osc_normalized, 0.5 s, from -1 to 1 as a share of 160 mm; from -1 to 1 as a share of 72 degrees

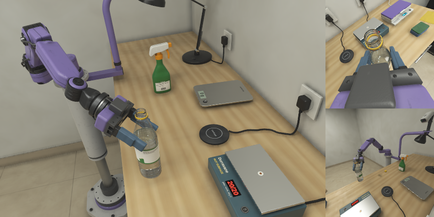R 660 280 1084, 50 70 -51, 81 -59 0, 56. Camera 1129 261 1493, -81 12 -58, 21 97 -10

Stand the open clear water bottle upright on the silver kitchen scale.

[-0.236, 0.220, 0.001, 0.002, -0.006, 0.058, -0.07]
